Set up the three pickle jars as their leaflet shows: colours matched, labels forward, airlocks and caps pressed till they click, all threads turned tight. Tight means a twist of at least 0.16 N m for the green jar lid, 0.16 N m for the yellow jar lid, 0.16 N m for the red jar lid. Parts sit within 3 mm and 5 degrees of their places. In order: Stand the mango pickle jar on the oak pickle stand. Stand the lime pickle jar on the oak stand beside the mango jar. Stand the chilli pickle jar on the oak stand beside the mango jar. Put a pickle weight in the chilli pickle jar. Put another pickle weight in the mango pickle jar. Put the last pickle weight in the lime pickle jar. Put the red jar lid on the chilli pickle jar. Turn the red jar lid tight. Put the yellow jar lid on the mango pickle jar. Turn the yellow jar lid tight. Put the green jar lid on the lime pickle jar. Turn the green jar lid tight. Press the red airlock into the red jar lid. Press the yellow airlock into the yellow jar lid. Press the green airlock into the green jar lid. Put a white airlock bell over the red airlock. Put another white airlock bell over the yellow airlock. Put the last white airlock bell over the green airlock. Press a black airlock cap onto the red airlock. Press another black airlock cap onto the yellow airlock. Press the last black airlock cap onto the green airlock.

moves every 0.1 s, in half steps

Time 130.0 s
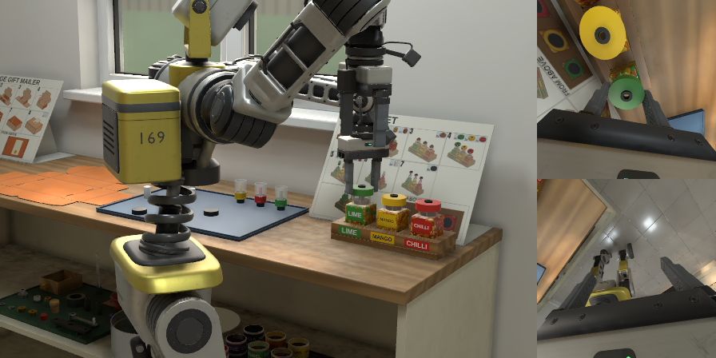C513 R538566608500600500537500407110e525503537 L553617721500600500404500471055e487553747

L500502500500590500500
L500502500500592500500
L500502500500592500500
L500502500500594500500
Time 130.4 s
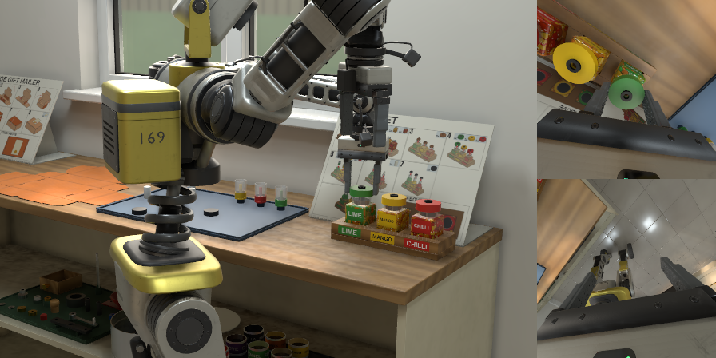C513 R538566608500600500537500407110e525503537 L553617721500600500408500538055e487553747

L500502500500594500500
L500502500500576500500
L502502499499552498500
L502504499499536498500
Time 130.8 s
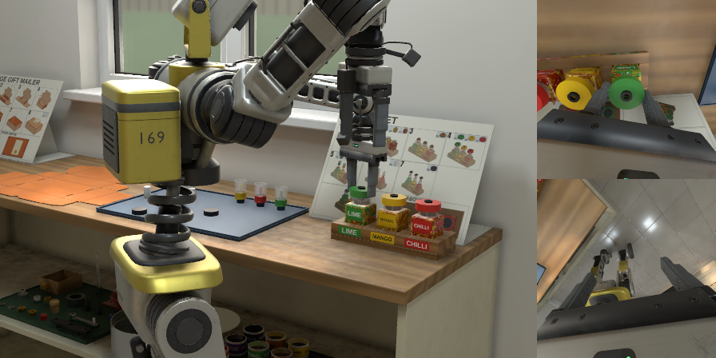C513 R538566608500600500537500407110e525503537 L553618721500600500442500581055e487554747

L502506499500532500500
L502506499500530500500
L502506499499530498500
L502506499499532498500
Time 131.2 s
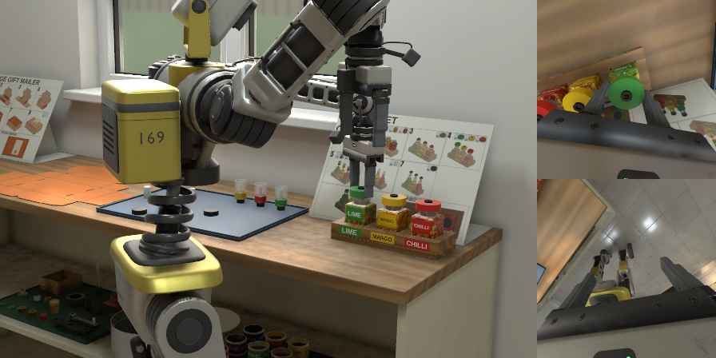C513 R538566608500600500537500407110e525503537 L553618721500600500463500593055e486554747

L502506499500550500500
L502504499500574500500
L502504499500576500500
L502504499499556498500
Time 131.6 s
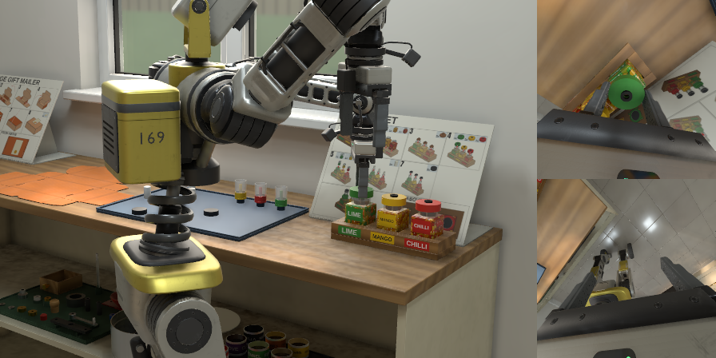C513 R538566608500600500537500407110e525503537 L553618721500600500508500600055e487554747

L502504499499540498500
L502504499500532500500
L502506499500530500500
L502506499500530500500
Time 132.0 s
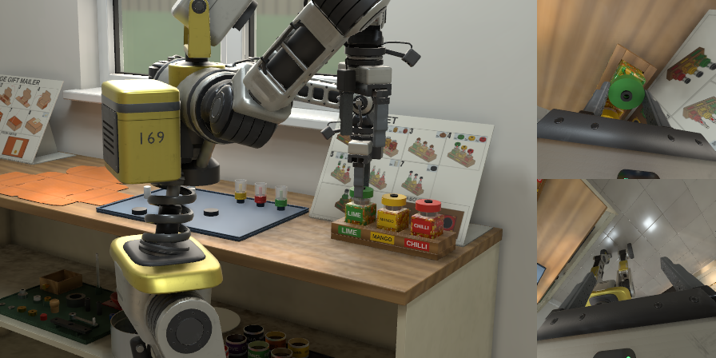C513 R538566608500600500537500407110e525503537 L553618721500600500535500594055e486554747

L502506499500532500500
L502504499500546500500
L502504499500570500500
L502504499499586498500
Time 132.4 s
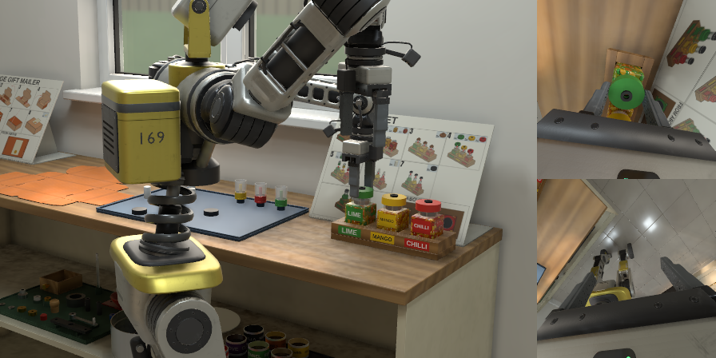C513 R538566608500600500537500407110e525503537 L553618721500600500566500575055e487554747

L502504499499592498500
L502506499500590500500
L502506499500570500500
L502504499500546500500
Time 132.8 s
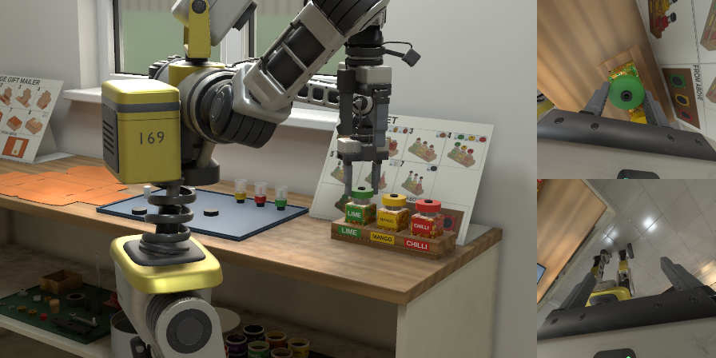C513 R538566608500600500537500407110e525503537 L553618721500600500598500522055e486555747

L502504499500534500500
L502504499500532500500
L502506499500530500500
L502506499500530500500
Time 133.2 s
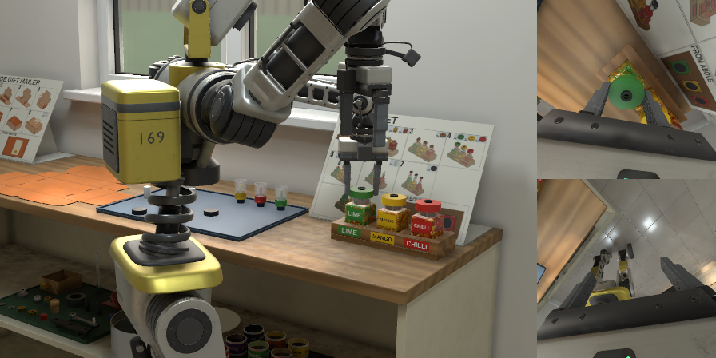C513 R538566608500600500537500407110e525503537 L553618721500600500600500497055e487555747

L502504499500536500500
L502506499500558500500
L502506499499578498500
L502504499499572498500
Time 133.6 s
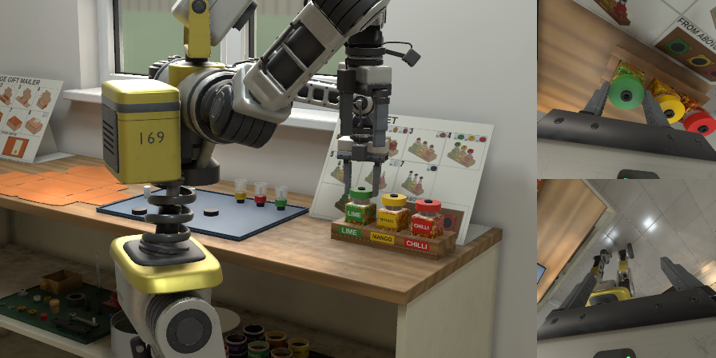C513 R538566608500600500537500407110e525503537 L553618721500600500590500457055e486555747

L502504499500550500500
L502504499500536500500
L502506499500530500500
L502504499500530500500
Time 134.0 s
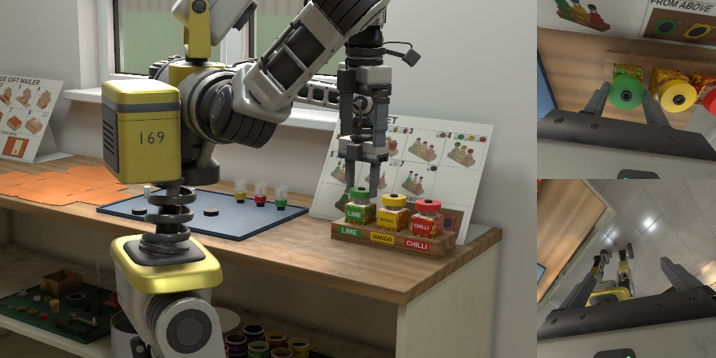C513 R538566608500600500537500407110e525503537 L553618721500600500572500431055e487555747

L502504499500530500500
L502506499499532498500
L502506499499552498500
L502506499500578500500
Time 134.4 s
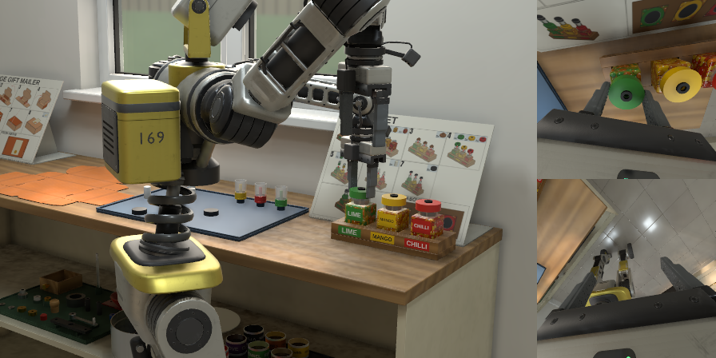C513 R538566608500600500537500407110e525503537 L553618721500600500549500413055e486555747

L502504499500590500500
L502504499500592500500
L502504499500582500500
L500504500500548500500
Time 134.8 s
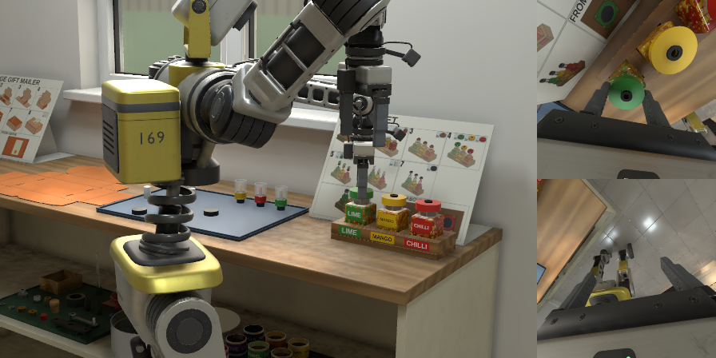C513 R538566608500600500537500407110e525503537 L553618721500600500486500401055e486555747

hold
hold
L502504499500500500510
L502504499500500500508
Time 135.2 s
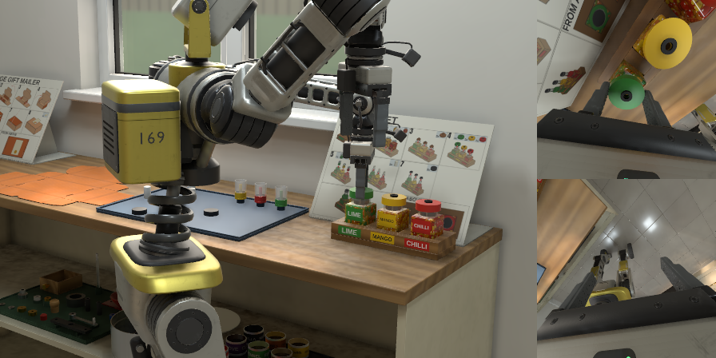C513 R538566608500600500537500407110e525503537 L553619721500600500479500402065e486555747

L500504500500498500500
L500500500500466500500
L500500500500424500500
L500500500500402500500
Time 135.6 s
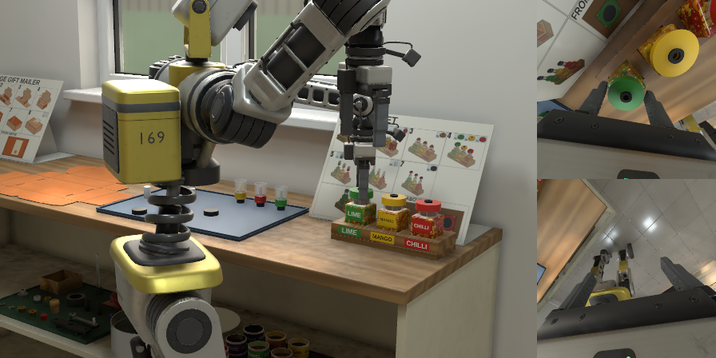C513 R538566608500600500537500407110e525503537 L553619721500600500506500400063e487556747

L500500500500396500500
L500500500500394500500
L500500500500394500500e498496501
L500500500500394500500
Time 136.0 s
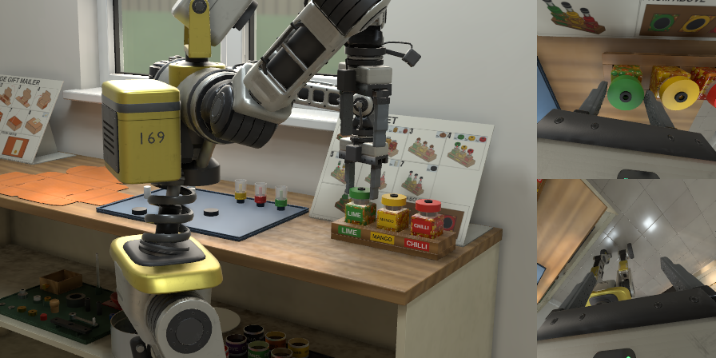C513 R538566608500600500537500407110e525503537 L553619721500600500575500434063e487556747

L500500500500394500500
L500500500500394500500
L500500500500394500500
L500500500500394500500
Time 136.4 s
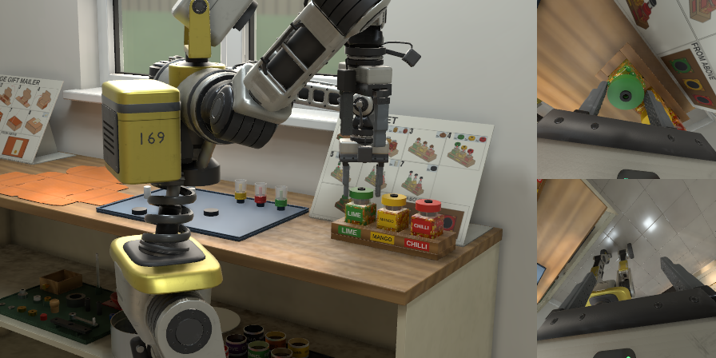C513 R538566608500600500537500407110e525503537 L553619721500600500600500507063e487556747

L500500500500394500500
L498500501500394500500
L498500501500394500500
L500500500502394499500e498496501
